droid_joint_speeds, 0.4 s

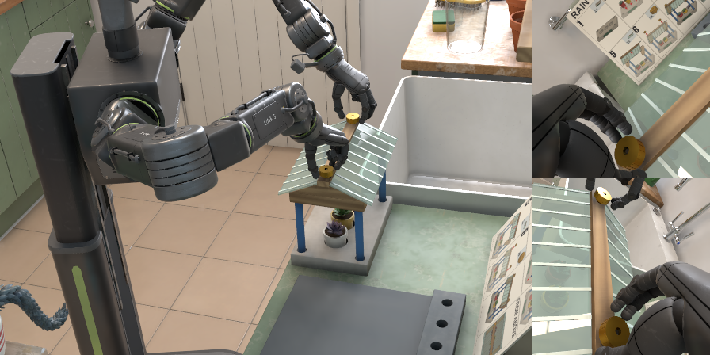R joints 133 61 -126 133 85 -47 35, 426 -150 235, 0 0 -100, 78 63 0, 34, tips 13 16 105, 20 63 105, 6 63 105, -8 33 55, -18 33 50. L joints 145 17 -146 118 87 -22 72, 494 50 234, 0 0 -100, -90 44 0, 34, tips 13 -16 104, 20 -62 105, 6 -63 105, -8 -34 55, -18 -33 50. Torso joints 718. Base. Camera 385 -1449 1043, -5 84 -53, 100 0 -8

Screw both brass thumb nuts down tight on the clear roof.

[0.00, -0.01, 0.00, 0.00, -0.02, 0.00, 0.04, 0.60, 0.000, 0.008, 0.000, 0.000, -0.005, 0.000, 0.000, -0.005, 0.000, 0.000, 0.000, 0.000, 0.000, 0.000, 0.000, -0.01, 0.01, 0.00, -0.01, 0.01, 0.01, -0.04, 0.60, 0.000, -0.005, 0.000, 0.000, 0.006, 0.000, 0.000, 0.005, 0.000, 0.000, 0.000, 0.000, 0.000, 0.000, 0.000, 0.000, 0.000, 0.000, 0.000]
